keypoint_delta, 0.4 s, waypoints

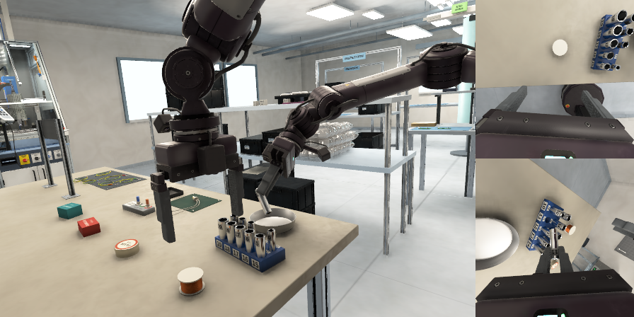R 42 207 650, -57 68 -46, -13 -63 -76, 15. L -62 168 413, 0 100 0, 78 0 63, 110. Camera 1133, -2 19 98, 100 8 0

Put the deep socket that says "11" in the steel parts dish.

R511526543515500483497517527 L500500500500500500500500500
